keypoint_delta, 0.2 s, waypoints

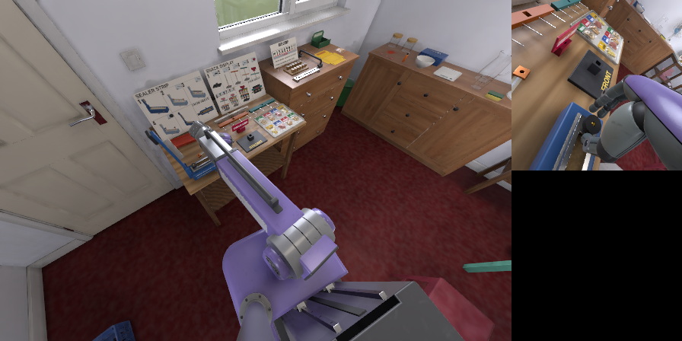R -174 743 644, -1 100 0, 84 1 55, 33, tips 14 24 122, 24 72 123, 7 72 123, -9 32 78, -18 32 70. Base. Camera 831, 0 84 55, 100 0 0

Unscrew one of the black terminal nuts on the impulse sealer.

R498500501502500525502499472t501504500i500494500m500495500r500500500l500501501 B500500500
